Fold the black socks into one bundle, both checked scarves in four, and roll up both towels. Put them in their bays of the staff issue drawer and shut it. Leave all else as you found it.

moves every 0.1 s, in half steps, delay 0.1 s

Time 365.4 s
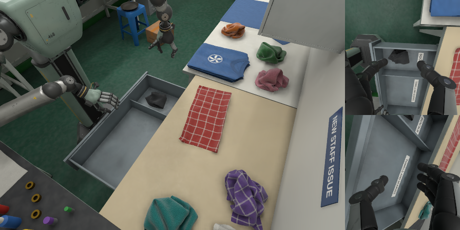C553 R414687403567575501574433506059t500461645i523538647m500538646r477538647e309643346 L485660476498600508585506448060t500539645i523397629m500462646r477397629e456562533

R535488477501484515500 L518504475502532499500
R536484479501482515500 L517504473502534499500
R531484482498480514500 L516504474503534496500
R528480485492476511500e561468486 L515504476502532495500
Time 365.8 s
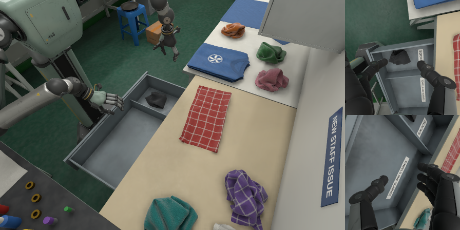C553 R422685398559580509579441514059t500461645i523538647m500538646r477538647e323640342 L489661471501600509571506430060t500539645i523397629m500462646r477397629e457561526

R528478490485474510500e568456483 L515504476500532496500
R529480491482474509500e570454486 L515504476500530496500
R531480495482474509500e571456493 L515504476499530494500
R530480498484472508500e565456495 L513504477499532494500
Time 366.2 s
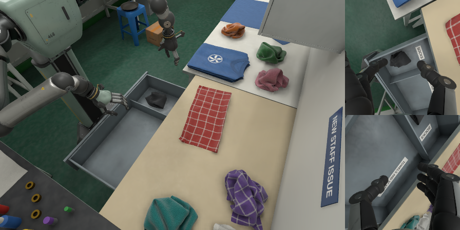C553 R428681396551586511579449534059t500461645i523538647m500538646r477538647e337632339 L493662465507599509553504415060t500539645i523397629m500462646r477397629e457560519

R530480498484472508500e563454499 L513502477499532494500e503510480
R530480500482474509500e563454503 L512502476502530495500e504516482
R530478502482474509500e565450507 L512502476502530495500
R531480504484474508500e561448509 L513504477499532494500
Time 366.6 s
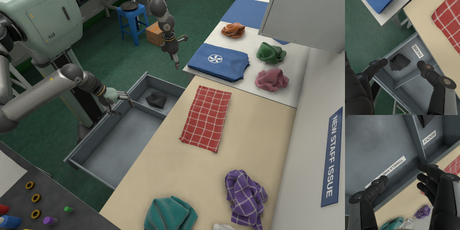C553 R434677395543590510572460556059t500461645i523538647m500538646r477538647e350622339 L496663460513599507532503405060t500539645i523397629m500462646r477397629e457562516

R531480507484474508500e558450512 L513504477499532494500e504516491
R530478509483472507500e558448517 L512502476500530496500e506520490
R530478509483474507500e556446521 L512502476500530496500
R530480509482474509500e559444526 L512504476499532494500
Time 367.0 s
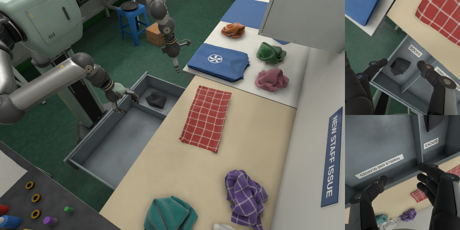C553 R441673395536593506561472574059t500461645i523538647m500538646r477538647e363610341 L500664454518598504509502400060t500539645i523397629m500462646r477397629e458564514

R528480510482474509500e556446529 L511504478499530494500
R529478512484472508500e549442529 L511504478499530494500
R528478515484472508500e547444534 L510502477502530495500e505518488
R526478516483474507500e547446539 L510502477502530495500e507522492
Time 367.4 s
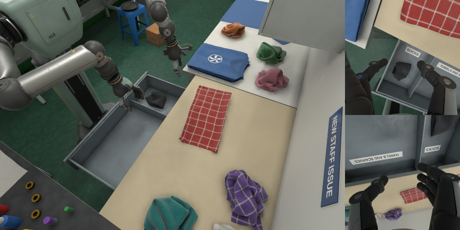C553 R448670397529596500545486588059t500461645i523538647m500538646r477538647e374597347 L503666449523597499485502401060t500539645i523397629m500462646r477397629e458564512

R520482512485480506500e539458536 L509504482500526496500
R510490506493490504500e519478519 Le500502496
hold
L495498498
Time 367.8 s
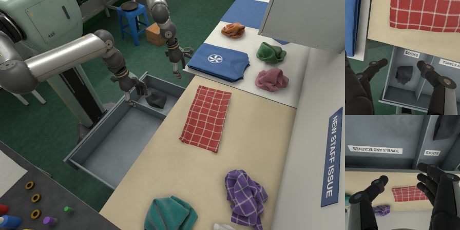C553 R453666399525597495532497595059t500461645i523538647m500538646r477538647e382588353 L505666445525597495468503405060t500539645i523397629m500462646r477397629e458566511

hold
hold
hold
R498500501
R498500501 L498498501
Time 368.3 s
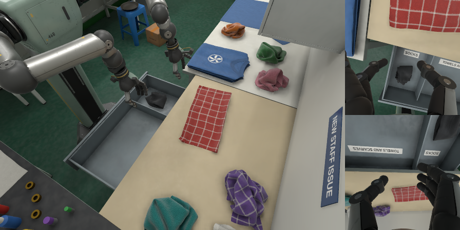C553 R453666399525597495532497595059t500461645i523538647m500538646r477538647e382588353 L505666445525597495468503405060t500539645i523397629m500462646r477397629e458566511

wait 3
Rt500495501i500509501m500505501r500508501
Rt500484503i500523501m500516503r500523501
Rt500475503i500551491m500525502r500544494
Rt500467499i500547488m500526500r500552485
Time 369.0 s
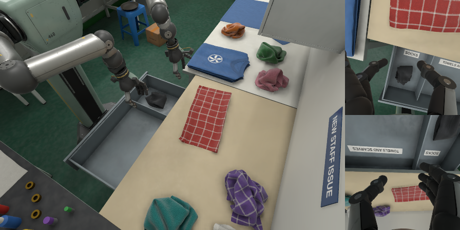C553 R453667399525597495532497595069t500456646i523547648m500543648r477546648e382589353 L505666445525597495468503405060t500539645i523397629m500462646r477397629e458566511

Rt500477497i500535486m500522497r500541482
Ri500516490
Rt500494497i500511492r500510492
Ri500508494r500504497
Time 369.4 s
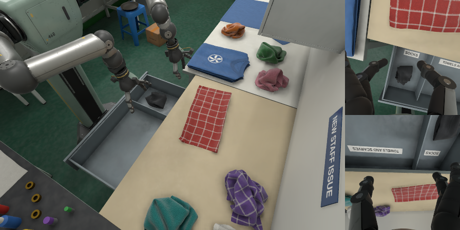C553 R453667399525597495532497595126t500428646i523595635m500572647r477598633e382589353 L505666445525597495468503405060t500539645i523397629m500462646r477397629e458566511

hold
Rr500501500 B504501500
Rt500499500 B513503500
B524505499
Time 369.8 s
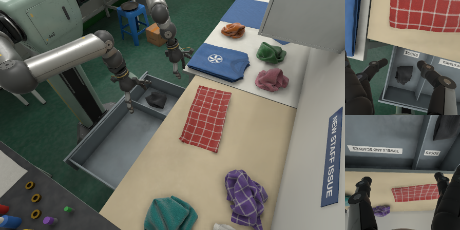C553 R453666399525597495532497595126t500425645i523602630m500574647r477603629e382589353 L505666445525597495468503405060t500539645i523397629m500462646r477397629e459566511

B533507498
Rr500501499 B540508498
B544509499
B546510499
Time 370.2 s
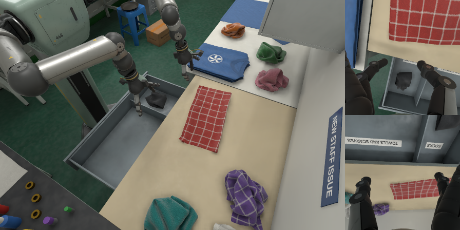C553 R466667395525597495533497594126t500424645i523602630m500574647r477601630e395589349 L519667440525597495468503405060t500539645i523397629m500462646r477397629e472567506

B546510498
B544509498
B540508499
B533507499
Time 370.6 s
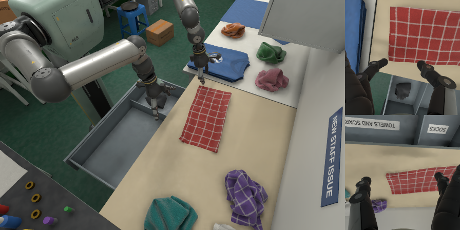C553 R485667389525597495533497594126t500424645i523602630m500574647r477601630e414589343 L538667434525597495468503405060t500539645i523397629m500462646r477397629e492566500

B525505499
B515503499
hold
hold
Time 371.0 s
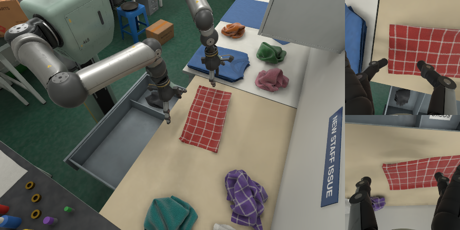C553 R497667385525597495533497594126t500424645i523602630m500574647r477601630e425588339 L550667430525597495467503406060t500539645i523397629m500462646r477397629e503566497

hold
hold
hold
hold
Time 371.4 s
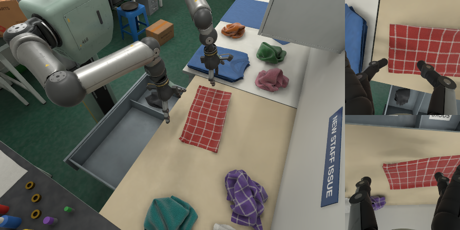C553 R496666385525597494533497594126t500424645i523602630m500574647r477601630e425589340 L549666430525597495467503406060t500539645i523397629m500462646r477397629e503566497

hold
hold
hold
hold
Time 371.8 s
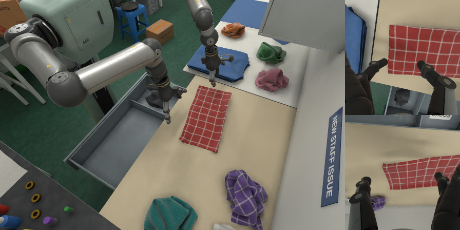C553 R496667385525597495533497594126t500424645i523602630m500574647r477601630e425589340 L549666430525597495467503406060t500539645i523397629m500462646r477397629e503566496

hold
Le507524501
Le512542509
Le512546509
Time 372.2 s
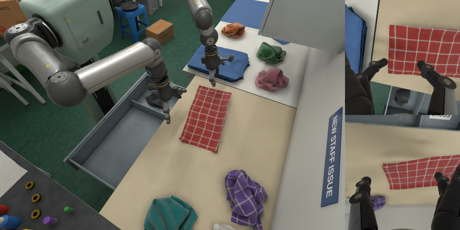C553 R496667385525597495533497594126t500424645i523602630m500574647r477601630e425589340 L549666429525597495467503406060t500539645i523397629m500462646r477397629e504568497

Le510546506
Le508544507
Le508550502
Le506546499
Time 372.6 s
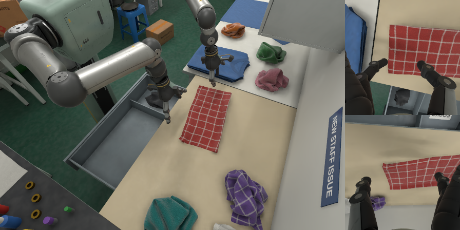C553 R496667385525597495533497594126t500424645i523602630m500574647r477601630e425589340 L549666430525597495467503406060t500539645i523397629m500462646r477397629e506577500

R500502504t500503500m500497500 L498502492e503538489
R509508513t500507500m500493500e515490515 L498506471499500498500e499514464
R518512520t500509500m500491500e521480523 L500512454e494494446
R521512523t500510500m500490500e524478528 L502512449500502496500e492488438
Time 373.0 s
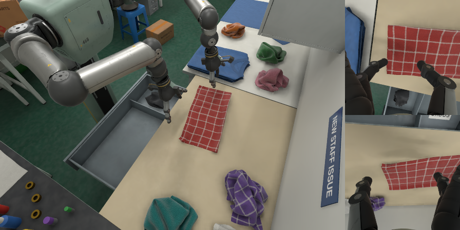C553 R497668386525597495534497594125t500427645i523602630m500570647r477601630e426588341 L549667427525597495468503405060t500539645i523397629m500462646r477397629e507584498

R520514521t500510500m500490500e523480526 L503512451e488492440
R520514521499498498500t500509500m500489500e521482527 L502514453498500496500
R519514522t500507500m500489500e522488529 L501516456498500496500
R519516522t500506500m500489500e521502527 L502516458498500496500
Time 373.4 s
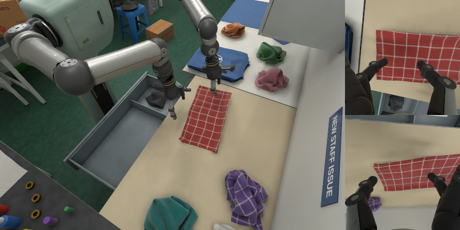C553 R502671390525597494533497594101t500439645i523602630m500558647r477601630e431583347 L551671416527596494467504406060t500539645i523397629m500462646r477397629e505582487

R519518519501500497500t500506500m500489500e519512524 L502516458498500496500
R517518518t500507499m500488500e515512519 L502516461498500496500
R516516517t500508499m500490500 L501518463498500496500
R516518517t500509500m500495500 L502518465500500496500
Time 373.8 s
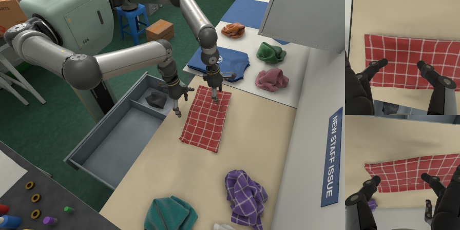C553 R507675395526596494533496594081t500445646i523602630m500544647r477601630e435584352 L552675407529595493467503406060t500539645i523397629m500462646r477397629e502586477

R516518517t500509500m500497500 L504516469500500496500
R516520517499498498500t500509500 L501518472498502496500
R517518516t500498500m500497500r500501499 L502518474498502496500
R516518517t500505500i500499501m500485498r500499500 L503518476498500496500
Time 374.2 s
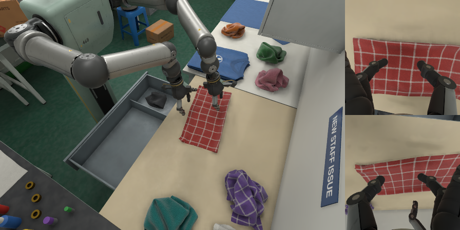C553 R511679398527596494532497595066t500455645i523602630m500539647r477601630e438587356 L553679399531595492467503406060t500539645i523397629m500462646r477397629e499589469

R514520513t500501500i500501499m500500499r500501499e512528518 L502520478498500496500
R514522513t500504500m500503500 L501520481
R514522513t500504500r500503498 L501520481
R513522511i500502498r500504496 L502522483
